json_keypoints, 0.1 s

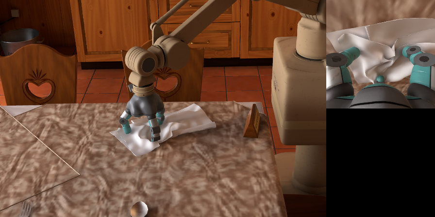R 607 457 790, 0 0 -100, -100 4 0, 98, tips 0 -58 119, 52 30 120, -52 30 119. Camera 424 1849 1603, 8 -88 -47, -100 -7 -5
{"arm": {"points": [607.5, 457.4, 910.1, 665.8, 455.1, 789.9, 548.1, 459.3, 790.4], "thumb": [0.0, -57.8, 119.4], "index": [52.4, 30.2, 119.5], "middle": [-51.6, 29.8, 119.3]}}

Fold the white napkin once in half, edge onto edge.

{"arm": {"points": [606.8, 457.6, 907.7, 670.4, 455.2, 787.8, 543.6, 459.8, 787.7], "thumb": [0.0, -59.1, 119.4], "index": [57.8, 32.7, 119.3], "middle": [-56.4, 32.1, 119.1]}}
